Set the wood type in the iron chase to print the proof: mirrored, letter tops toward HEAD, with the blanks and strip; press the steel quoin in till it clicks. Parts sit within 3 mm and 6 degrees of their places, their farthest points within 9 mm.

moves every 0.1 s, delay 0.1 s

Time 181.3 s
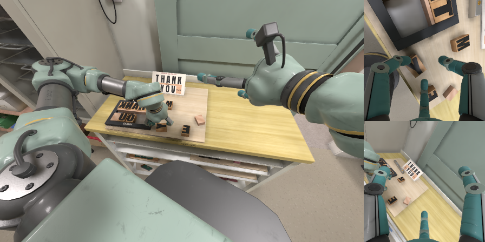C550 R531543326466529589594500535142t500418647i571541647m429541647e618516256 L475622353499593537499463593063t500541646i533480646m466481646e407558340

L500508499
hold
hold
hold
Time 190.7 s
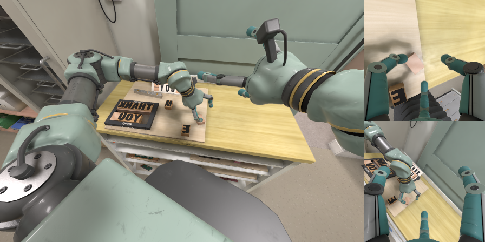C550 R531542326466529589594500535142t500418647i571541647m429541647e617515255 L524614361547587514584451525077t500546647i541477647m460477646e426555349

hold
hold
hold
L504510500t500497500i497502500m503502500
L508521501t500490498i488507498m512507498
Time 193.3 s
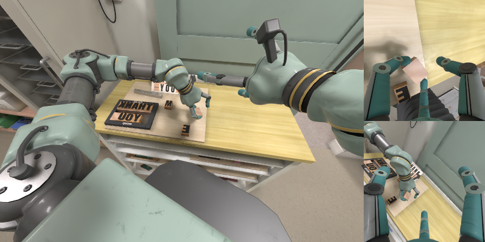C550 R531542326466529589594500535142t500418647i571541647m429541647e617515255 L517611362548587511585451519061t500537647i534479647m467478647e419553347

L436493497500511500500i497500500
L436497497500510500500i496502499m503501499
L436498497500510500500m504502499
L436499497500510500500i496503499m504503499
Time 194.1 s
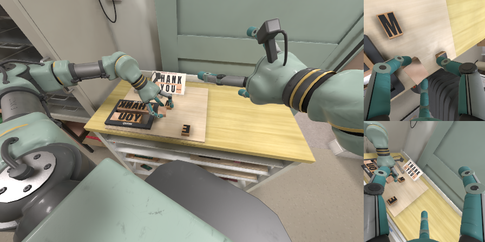C550 R531542326466529589594500535142t500418647i571541647m429541647e618515255 L474610360550587499587450498059t500537647i533481647m467481647e386552323

L443509497500510500500i495502499m505502499
L456517497500508501500
L471522498500507501500m505502499
L486518499
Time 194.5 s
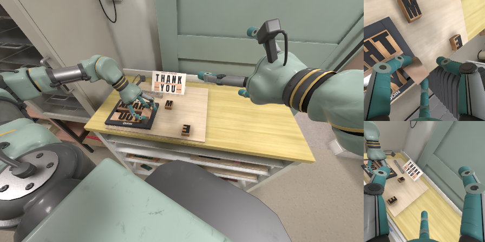C550 R531542326466529589594500535142t500418647i571541647m429541647e618515255 L458614360549587494586450490059t500537647i533482647m467482647e380552314

Lm506501499
Li494501499
hold
hold
L500503498500501499500m506501499
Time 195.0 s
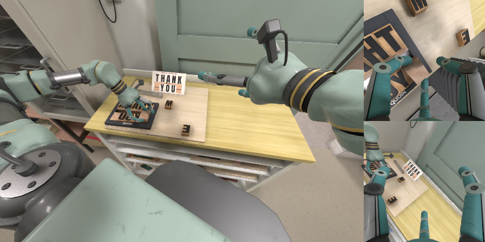C550 R531542326466529589594500535142t500418647i571541647m429541647e618515255 L456617360549587493586451488058t500537647i533482647m467482647e379553314

L499507498501501498500
L499508499i493501499m507501499
L498505499
L497501499500500499500
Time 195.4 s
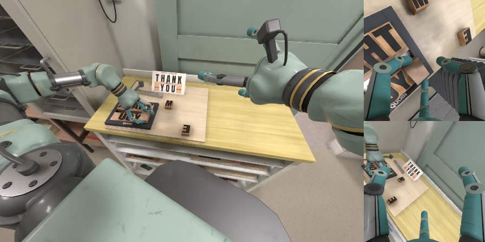C550 R531542326466529589594500535142t500418647i571541647m429541647e618515255 L456620360550586493585449487058t500537647i533482647m467482647e379553314

L497500499i493501498m507500498
L497499499
L499499499
L500501499m508500499
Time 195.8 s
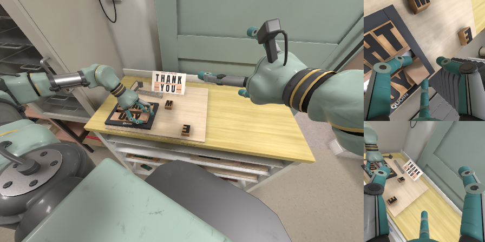C550 R531542326466529589594500535142t500418647i571541647m429541647e618515255 L455620360551586493585448487058t500537647i533482646m467482646e379553314

L501503499
L501505498i492501499
L500504497i492500499
L500502497
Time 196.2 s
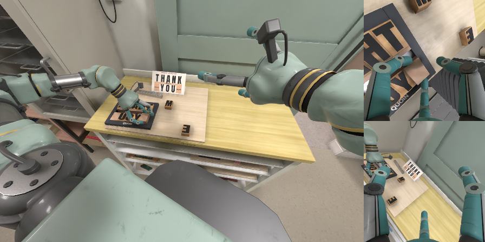C550 R531542326466529589594500535142t500418647i571541647m429541647e618515255 L455622360551586492585448487058t500537647i533482646m468482647e379553314

L500500498
hold
hold
L500498498t500509500i499496499m501495499
L500498497t500510500i502494499m497493499
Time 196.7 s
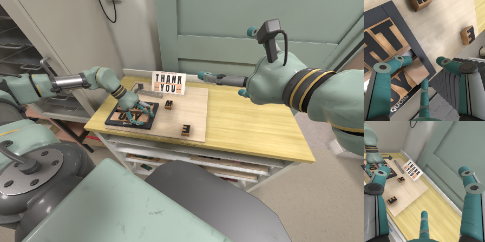C550 R531542326466529589594500535142t500418647i571541647m429541647e618515255 L455622360551586492585448487060t500539647i533481647m467481647e379553314

Li504493500m496493499
Li504495500m495495500
L500497498i505498500m495496500
L500495498i504501500m495497500
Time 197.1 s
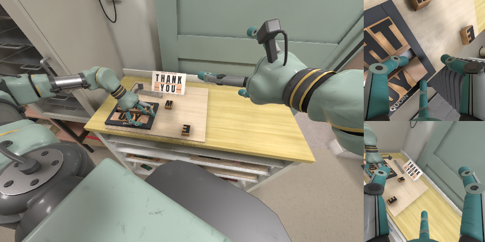C550 R531542326466529589594500535142t500418647i571541647m429541647e618515255 L455622359551586492585448487074t500546647i537475646m464476646e379553314

L500490498m495498501
L500485499m496500501
L500482499m499502501
L500483498
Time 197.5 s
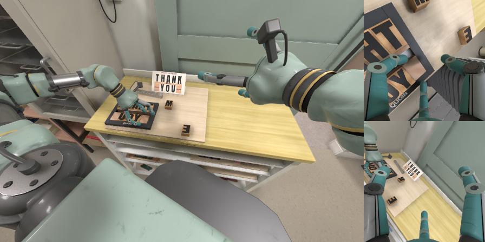C550 R531542326466529589594500535142t500418647i571541647m429541647e618515255 L455619359551586493585448487078t500546647i540476646m459475647e378553313

L501488498m501502500
hold
L501497499
hold
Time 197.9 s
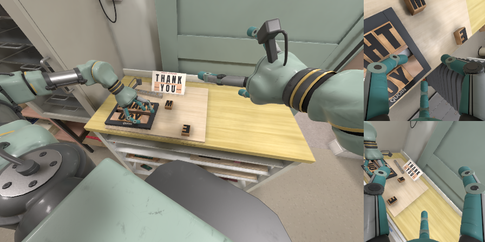C550 R531542326466529589594500535142t500418647i571541647m429541647e618515255 L455616359551586493585448487077t500546647i540476646m459476647e378552312

hold
L500495502500497501500t500491500i493505500m507504500
L500491507500492502500t500488500i490506500m510506500
L499489514501487504500t500488500i490506500m510506500
L498490521500483505500t500494500i491505500m510506500
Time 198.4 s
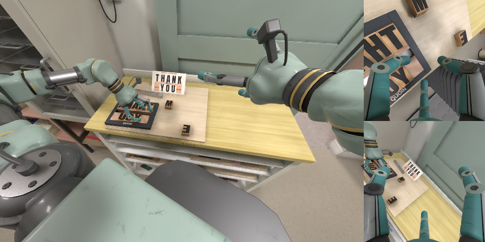C550 R531542326466529589594500535142t500418647i571541647m429541647e618515255 L455614361550587496586450493057t500535647i532482646m468481647e378552312

L497493526500481506500t500494500i496502500m504503500
L496495529500479506500i496502500m504503500
L496497530500478507500t500492498i493505498m508505498
L496498530499478507500t500499500i498501500m502501500
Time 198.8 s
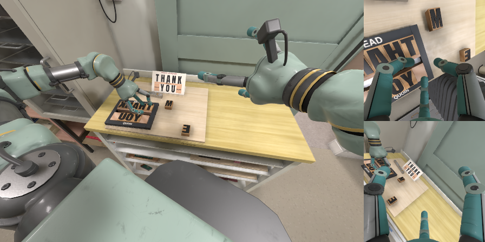C550 R531542326466529589594500535142t500418647i571541647m429541647e618515255 L453613371543590507589456514042t500529646i525485646m475486646e380552316

L496499530498478507500
Re499501501 L496499530498478506500i502499501e515498519
L496500529498477506500
L497499529498478506500
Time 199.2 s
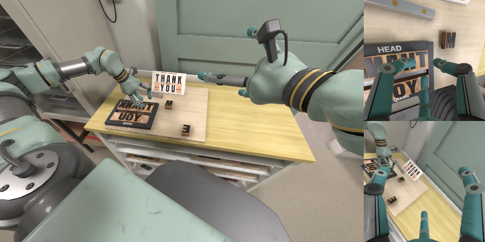C550 R531542326466529589594500535142t500418647i571541647m429541647e618515255 L452613382534593514585464538042t500529647i525486646m475486647e385552321

L497499529497478506500
L496500529497478506500
L496499528497478506500
L497499528496478506500
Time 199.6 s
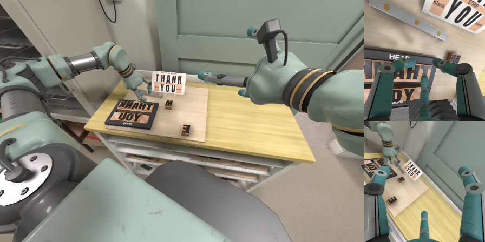C550 R531542326466529589594500535142t500418647i571541647m429541647e618515255 L450614392523596518574471560042t500529647i525486646m475486647e391551328

L497499527496478505500
L497500527495478504500
L497501527495478504500
L498502527495478504500
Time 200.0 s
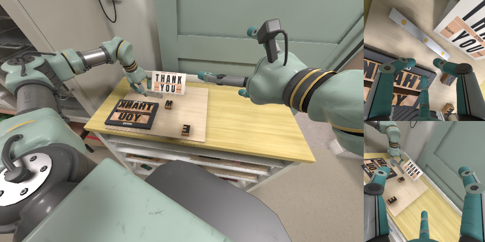C550 R531542326466529589594500535142t500418647i571541647m429541647e618515255 L449614402513598517558479579042t500529647i525486646m475486647e399551335

L498503526495478504500
L498505524495479504500
L499508518496482503500
L500509512497486502500
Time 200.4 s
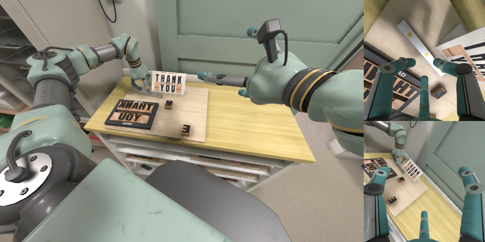C550 R531542326466529589594500535142t500418647i571541647m429541647e618515255 L448617411505599513537486592042t500529647i525486646m475486647e410551342

L500506505498491501500
L500502501
hold
hold
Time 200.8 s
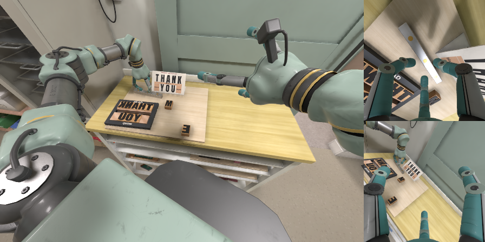C550 R531542326466529589594500535142t500418647i571541647m429541647e618515255 L448619412504599511530488595042t500529647i525486646m475486647e413552343

L500510499501501500500
L500520498
L500528498
L500525498
L500516499
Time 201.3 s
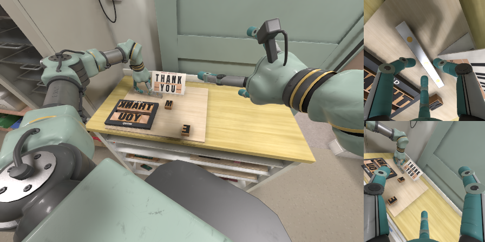C550 R531542326466529589594500535142t500418647i571541647m429541647e618515255 L448625412504599512531488594042t500529647i525486646m475486647e413556343

hold
hold
L501498498
hold
Lt500495500i497502500m504502500
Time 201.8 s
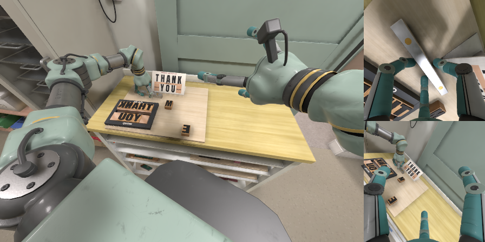C550 R531542326466529589594500535142t500418647i571541647m429541647e618515255 L448629412504599512531488594042t500529647i525486646m475486647e413557343

Li491505500m509505500
Lt500494500i494503500m505502500
Lt500494500i496502500m505503500
Lt500495498i495503498m505503498
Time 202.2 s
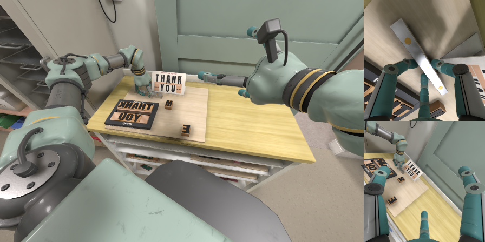C550 R531542326466529589594500535142t500418647i571541647m429541647e618515255 L448629412504599512531488594030t500524647i519488647m481488647e413557343

Lt500486493i483511490m518511490
Lt500477488i473517482m527516482
Lt500475487i476516483m524516483
Lt500473485i484516487m516517487
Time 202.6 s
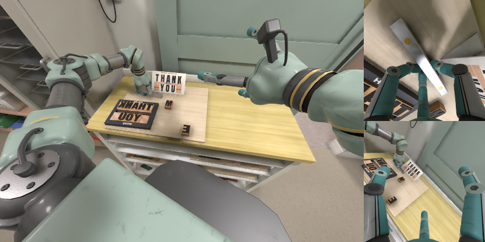C551 R531542326466529589594500535142t500418647i571541647m429541647e618515255 L448629412504599512531488594014t500522646i506491641m494491642e413557343

Lt500475487i489516490m511516490
L500496498t500477488i491516492m509516492
L500489498i493516492m507517492
L500480498t500478489i494516493m505516493
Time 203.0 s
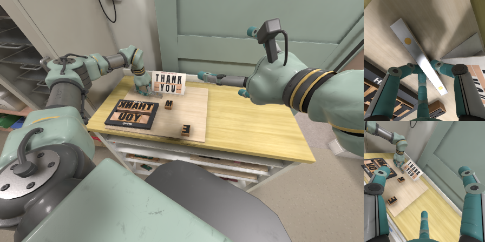C551 R531542326466529589594500535142t500418647i571541647m429541647e618515255 L447628412504599511531488594014t500522646i506491642m494491642e413557343

L500466497t500479490i497516494m503516494
L499458492500499500500t500480491i499515496m501515496
L496458479500498500500t500481491i500515496m499515496
L492466464500497500500t500482492i492510493m508510493
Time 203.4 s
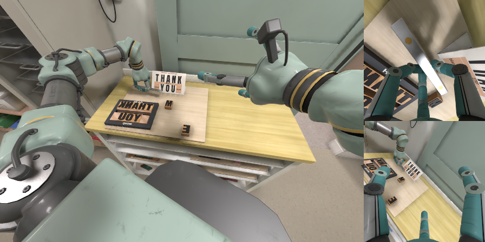C551 R531542326466529589594500535142t500418647i571541647m429541647e618515255 L447617410504599511530488595014t500523647i507492642m494492643e410551342

L488478453500496500500t500483493i493508494m507509494
L486487447500496500500t500484493i494508495m506508495
L487493446499496500500t500485494i495508496
L487496446499496500500t500486494i496508496m504508496
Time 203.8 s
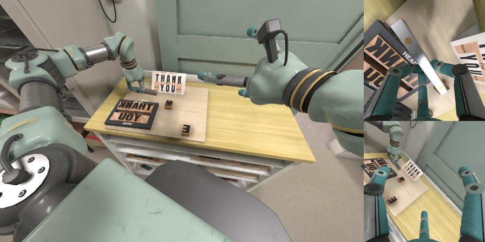C550 R531541326466529589594500535142t500418647i571541647m429541647e618515255 L443612394503599512526488596014t500523647i507491642m494491643e396550332

L488497446499495500500
L487498446499495500500i497507497m503507497
L487499445499496500500t500487495
L486500445499496500500
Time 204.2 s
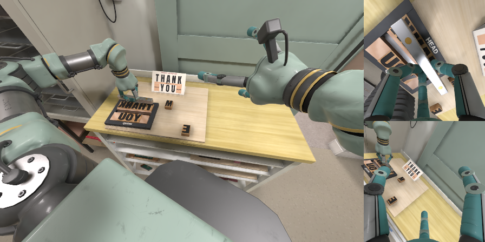C550 R531542326466529589594500535142t500418647i571541647m429541647e618515255 L438612376502599511520489597014t500523647i507491643m494491643e385551322

L487503446499496500500
L487508449499496500500i498506497m502507497
L490515460500496500500t500488495i498506498
L493520471i499506498m501506498
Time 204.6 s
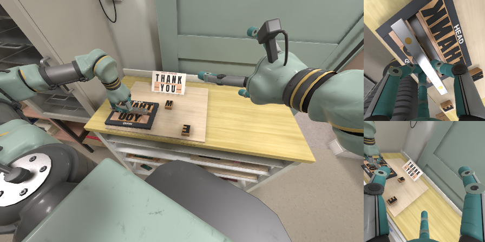C550 R531542326466529589594500535142t500418647i571541647m429541647e618515255 L434615360502599511516489598015t500523647i507491642m494491643e377552310

L497516485500498500500
hold
hold
hold
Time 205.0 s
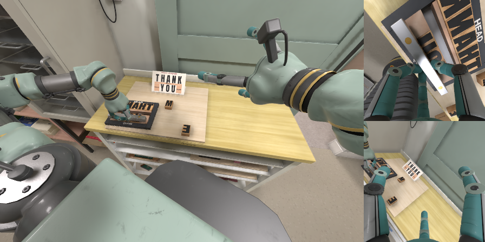C550 R531542326466529589594500535142t500418647i571541647m429541647e618515255 L433620356501599511514489598015t500523647i507491643m493491643e376552308

hold
L499497489
L498498482501500501500e495503489
L498500479e495503488
L499502484e497503492
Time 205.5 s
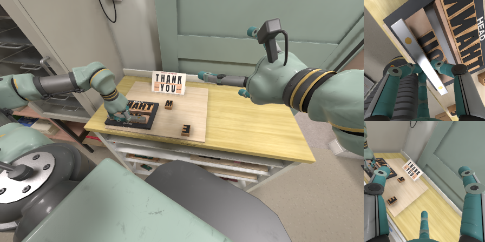C550 R531541326466529589594500535142t500418647i571541647m429541647e618515255 L432620353501599511514489598015t500523647i507491643m493491643e374553305

L500503491e498501497
L500505496e500501500
L500505500
L501503502
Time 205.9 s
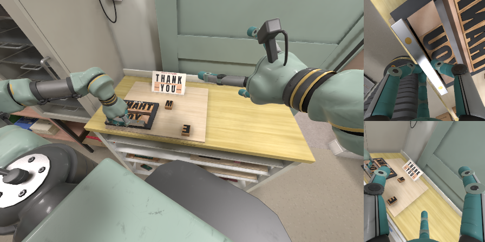C550 R531542326466529589594500535142t500418647i571541647m429541647e618515255 L432622350501599511514489598015t500523647i507491643m493491643e374553305

L501500505
L502498507
L502497510
L503497513
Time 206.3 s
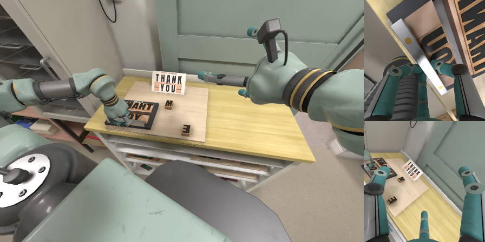C550 R531541326466529589594500535142t500418647i571541647m429541647e618515255 L432623352500599511514489598015t500523647i507491643m493491643e375553307

L502497513i498507498m502507497
L502498510
L501498505501500500500
hold
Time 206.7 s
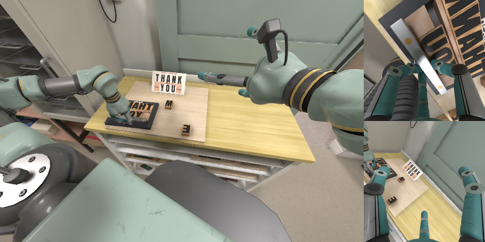C550 R531542326466529589594500535142t500418647i571541647m429541647e618515255 L433623357500599511514489598015t500523647i507491643m493491643e376553309

L500498499
L500499498
hold
hold
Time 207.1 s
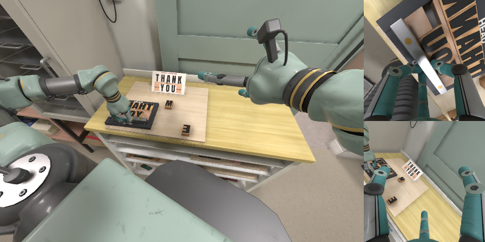C550 R531542326466529589594500535142t500418647i571541647m429541647e618515255 L433623357501599512514488598015t500523647i507491643m493491643e376553309

hold
hold
L500495499500500498500
L500492498501501497500
L500491497502501495500
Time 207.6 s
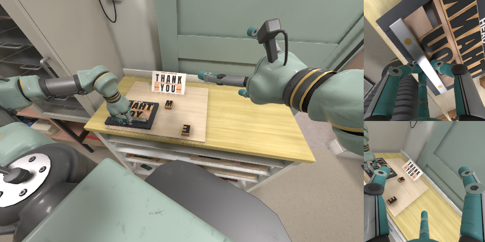C550 R531542326466529589594500535142t500418647i571541647m429541647e618515255 L433623357502599512514488598015t500523647i507491643m493491643e376553308

L499491493503500495500
L498494487504500496500
L498496482504500497500
L499498485
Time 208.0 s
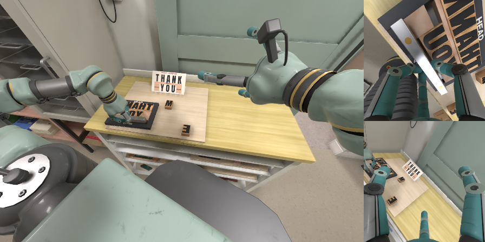C550 R531542326466529589594500535142t500418647i571541647m429541647e618515255 L432621354507599515514484598015t500523647i507491643m493491643e373553302

L499498491
hold
hold
hold
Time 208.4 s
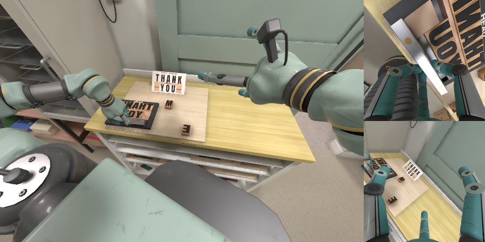C550 R531542326466529589594500535142t500418647i571541647m429541647e618515255 L432622352508598516514483597015t500523647i507491643m493491643e372553301

L500499498497500501500
L500501499494500503500
L501502500493500503500i499506498m501506498
L502501502495500503500
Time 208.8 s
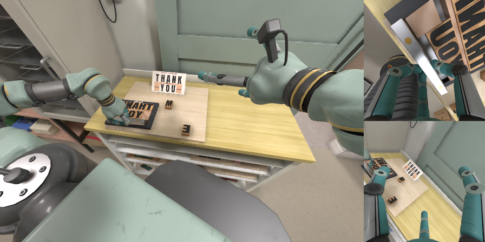C550 R531541326466529589594500535142t500418647i571541647m429541647e618515255 L432623352505599511514488598015t500523647i507491643m493491643e373553304

L502500504
L502499506499500501500
L501498508
L502497510
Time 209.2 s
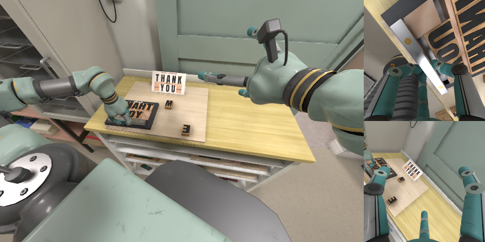C550 R531542326466529589594500535142t500418647i571541647m429541647e618515255 L432623354504600508514491599015t500523647i507491643m493491643e375553307

L502497509501500501500i498507497m502506497
L502498507
L501498503502500502500
L501498500t500487494i497507497m504507497
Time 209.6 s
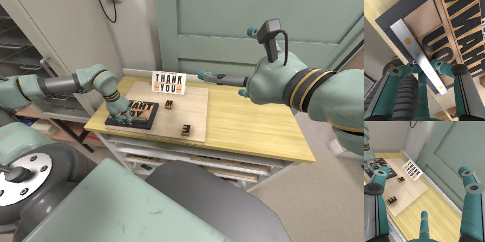C550 R531542326466529589594500535142t500418647i571541647m429541647e618515255 L433623357503600509514491599015t500523647i507491642m493491642e376553309

L501498498502500502500t500486494i495508496m505508496
hold
Lt500485494
hold
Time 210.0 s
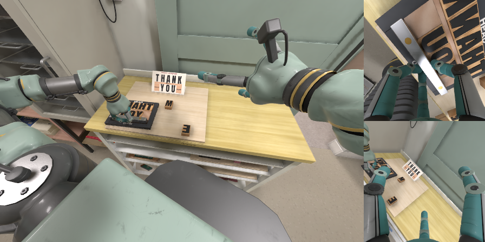C550 R531542326466529589594500535142t500418647i571541647m429541647e618515255 L433624357501599511515489598015t500523647i507490642m493491642e376553309

hold
L500499498t500493497i498504498m502504498
Lt500501500i500501500m500501500
Lt500502500i501499500m499499500
Lt500503500i503499500m497499500
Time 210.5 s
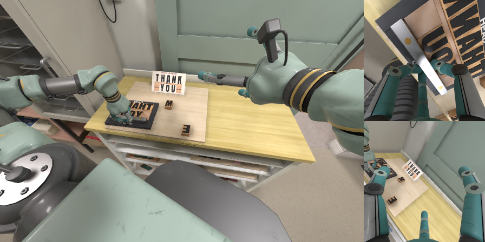C550 R531541326466529589594500535142t500418647i571541647m429541647e618515255 L433624357501599511515489598017t500524647i508490643m493490643e376553309

Lt500503500i504498500m496498500
Lt500509500i513495502m487495502
Lt500509500i515495503m485495503
Li513497503m487496503
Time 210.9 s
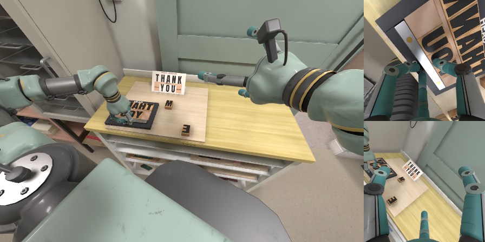C550 R531542326466529589594500535142t500418647i571541647m429541647e618515255 L433624357501599511515489598036t500532647i518486644m482486644e376553309

Lt500500499i508498502m492498502
Lt500498500i505499501m495499501
L501496501502500500500
L502492505504500500500t500499500
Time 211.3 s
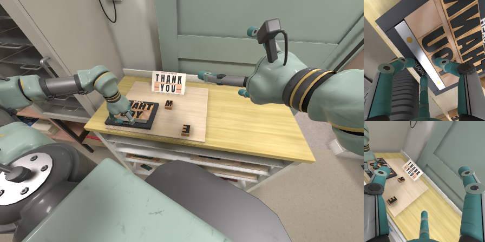C550 R531542326466529589594500535142t500418647i571541647m429541647e618515255 L433624357501599511515489598046t500532647i526484646m474484646e376553309

L502490509507500499500
L502491512510499498500
L501495511509499498500
L501497507
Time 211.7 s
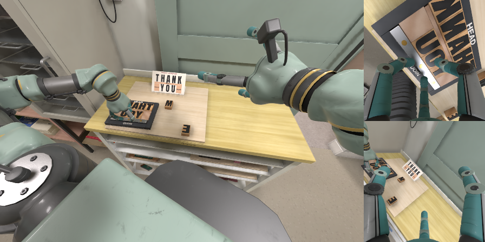C550 R531542326466529589594500535142t500418647i571541647m429541647e618515255 L433621361503598520514480597047t500532646i527484646m473484646e375553308

hold
L501498500501500500500
hold
hold
